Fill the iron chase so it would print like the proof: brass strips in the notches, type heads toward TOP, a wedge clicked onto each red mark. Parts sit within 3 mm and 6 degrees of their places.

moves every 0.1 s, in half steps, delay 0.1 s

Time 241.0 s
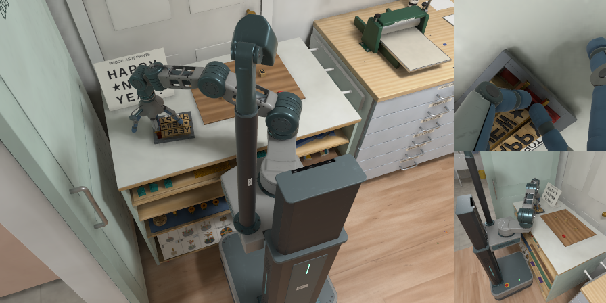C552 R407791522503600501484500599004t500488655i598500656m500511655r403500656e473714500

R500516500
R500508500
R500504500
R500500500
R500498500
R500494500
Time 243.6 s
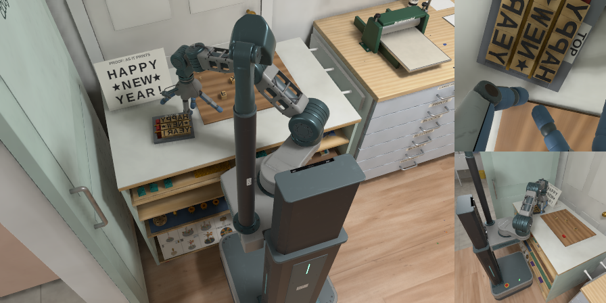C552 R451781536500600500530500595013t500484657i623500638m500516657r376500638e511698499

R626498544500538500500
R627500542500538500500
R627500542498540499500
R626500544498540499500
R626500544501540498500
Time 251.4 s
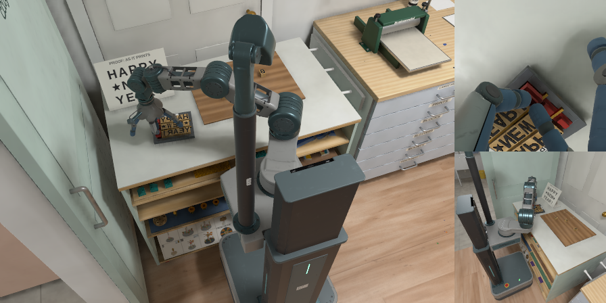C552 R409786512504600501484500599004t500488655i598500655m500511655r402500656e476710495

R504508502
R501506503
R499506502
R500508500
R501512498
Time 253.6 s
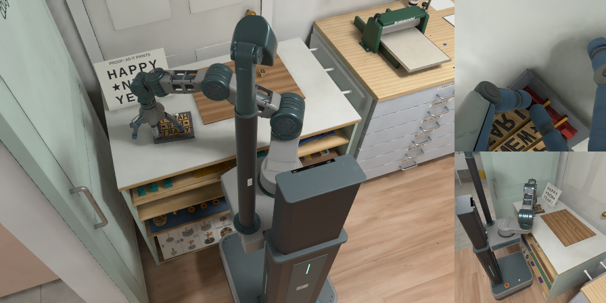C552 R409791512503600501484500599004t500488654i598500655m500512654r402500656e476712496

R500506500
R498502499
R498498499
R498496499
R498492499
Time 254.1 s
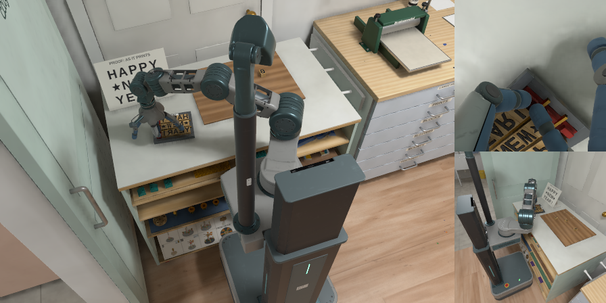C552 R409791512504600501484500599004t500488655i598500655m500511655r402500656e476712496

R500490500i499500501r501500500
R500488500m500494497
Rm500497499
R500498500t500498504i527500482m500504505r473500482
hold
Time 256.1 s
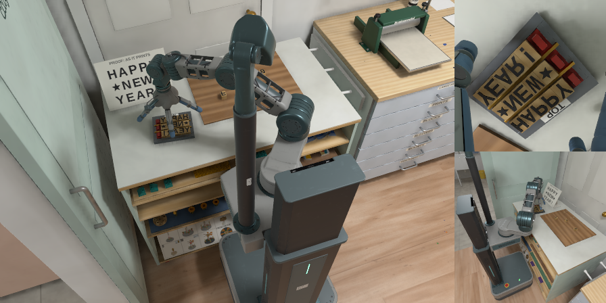C552 R422783525500600500483500599160t500406658i624500638m500593658r376500638e489705500

hold
hold
R500514500
R501528498
R501538498
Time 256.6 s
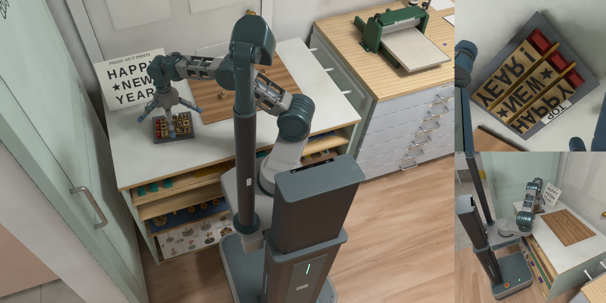C552 R423786525500600500483500599160t500406657i624500638m500594658r376500638e489706500

R502540501
R500540500e498524499
R500534500
R500524500
R500516500
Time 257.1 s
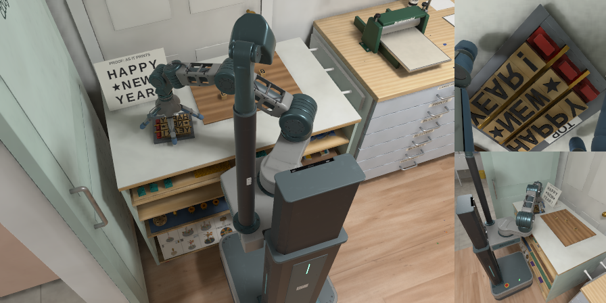C552 R423795525500600500483500599160t500406657i624500638m500593658r376500638e488711500

hold
hold
hold
R500500500t500512500m500488500
hold
Rt500511499m500489499
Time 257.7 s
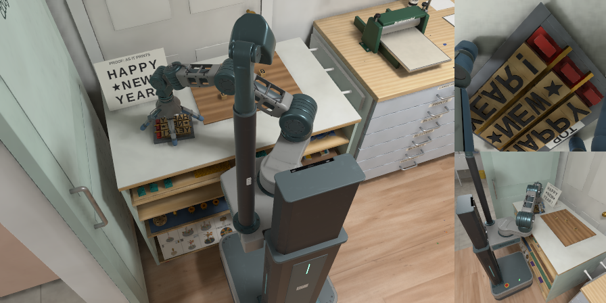C552 R423796525500600500483500599155t500413658i624500638m500587658r376500638e488711500

Rt500511499m500490499
Rt500508500m500497500
Rt500506502i498500502m500489503r502500502
Rt500513503i493500506m500476504r506500506
Rt500519503m500466503
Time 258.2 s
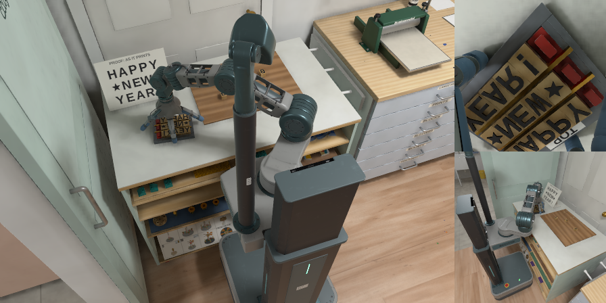C552 R423796525500600500483500599141t500421657i623500639m500581658r377500639e488711500

Rt500520502i493500505r507500506
Rt500522501i493500505m500467501r507500506
Ri493500505r507500505
Ri493500505r506500504
Ri493500505r504500503
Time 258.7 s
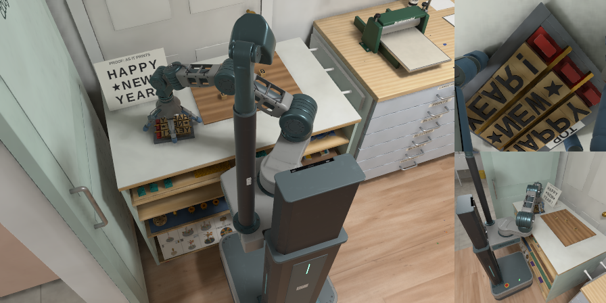C552 R423796525500600500483500599139t500422657i612500647m500580658r388500648e488711500

Ri493500504r506500504
R496500500i493500504
R487500498i492500504r502500501
R475500496i493500504r501500500
R461500494i494500503r501500501
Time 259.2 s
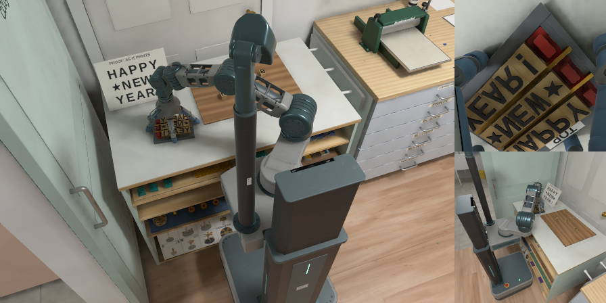C552 R422796525501600500484500599139t500422657i602500654m500580658r394500652e486712501

R446500491r504500502
R438500489
R432500488r501500500
R430500487r502500501
R433500486r503500501
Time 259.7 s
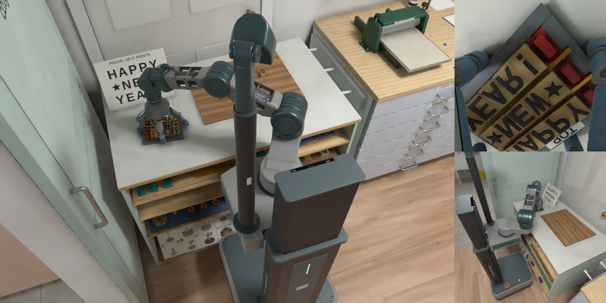C552 R408796523501600500484500599139t500422657i597500656m500580658r397500653e473716501

R433500486e443530498
R433500486r503500501
R435500487r503500501
R443500489
R455500491
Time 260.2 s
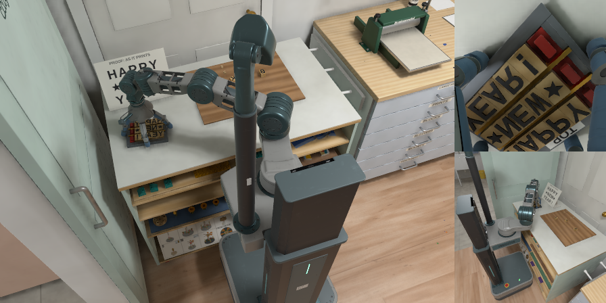C552 R392796520501600500484500599139t500422657i597500656m500580658r402500655e459722500

R467500494
R478500495
hold
R495500497
hold
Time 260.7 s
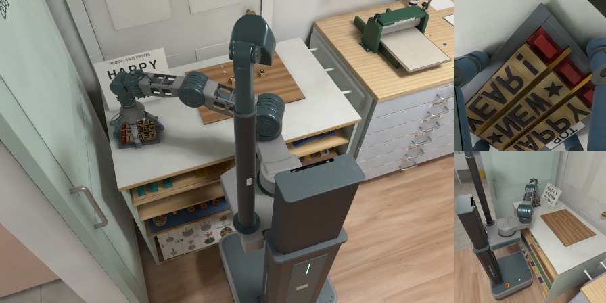C552 R387796519500600500484500599139t500422657i597500656m500580658r403500656e455723499

hold
Rt500515502m500475502
Rt500505501m500492502
Rt500499500m500501500
Rt500497500m500503500
Rt500495500m500504500
Rt500484500i513500493m500511500r488500494
Rt500487500i518500490m500510500r482500490
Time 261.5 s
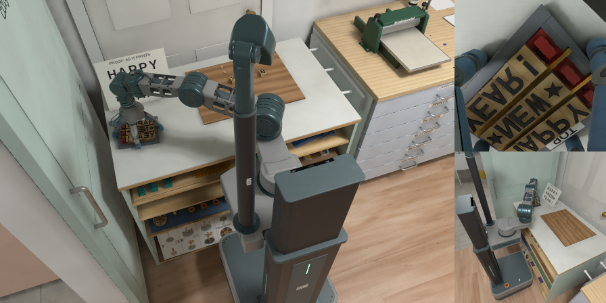C552 R386796519500600500483500599149t500417657i598500656m500585658r402500655e455723499

Rt500493500i520500487r485500491
Ri514500490m500502500r486500490
R500498500i508500493r489500491
Ri506500495m500499500r491500493
R500494500i504500496
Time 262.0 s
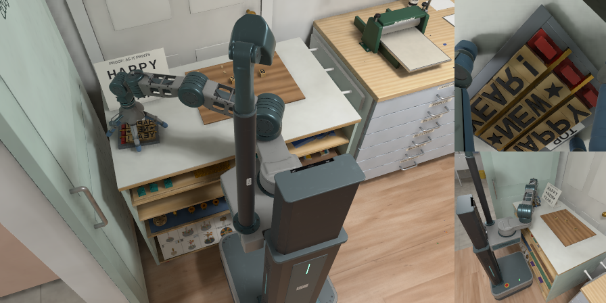C552 R386796519500600500483500599160t500406658i620500641m500594658r380500641e455723499

R500486500
R500470500r499500499
R500452500
R495418493
R488388483e488442483
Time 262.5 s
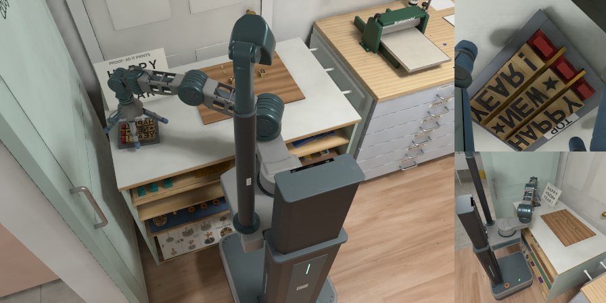C552 R386788519500600500483500599160t500406658i624500639m500593658r376500638e455718499

R478374464
R469382451e465438453
R467426450e461454449
R471474456e468474457
R481502470e481492475
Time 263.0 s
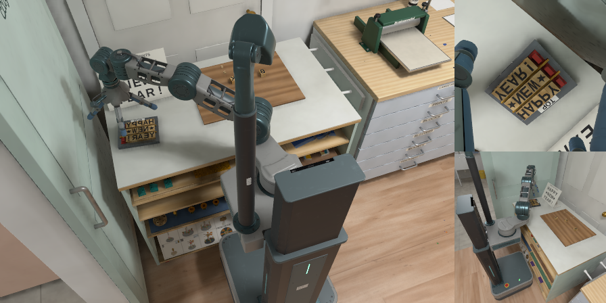C552 R379762509500600500483500599160t500406658i624500639m500593658r376500638e447706489

R490502484e488496483
R497500492e496498491
hold
hold
R500500500
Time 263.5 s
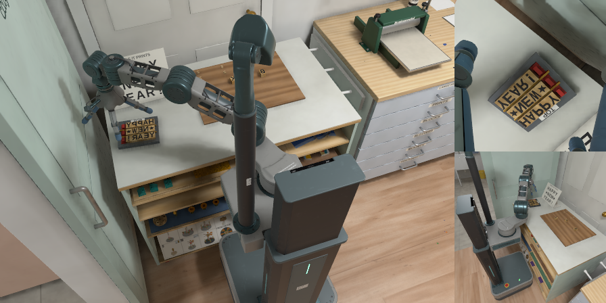C552 R377762505500600500483500599160t500406658i624500639m500593658r376500638e446706487

hold
hold
hold
hold
hold
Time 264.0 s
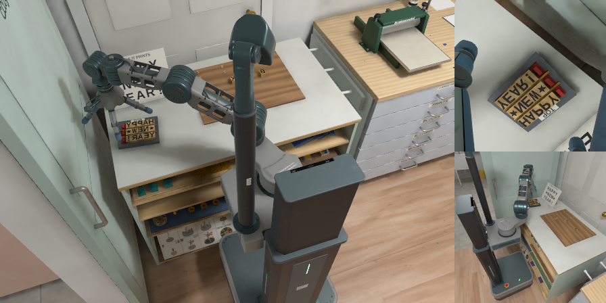C552 R377762505500600500483500599160t500406658i624500639m500593658r376500638e446705487

hold
hold
hold
hold
hold
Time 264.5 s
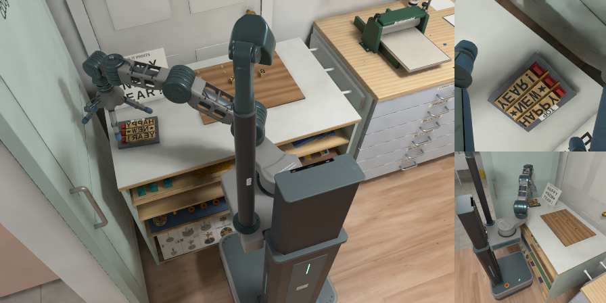C552 R377762505500600500483500599160t500406658i624500639m500593658r376500638e446705487

done
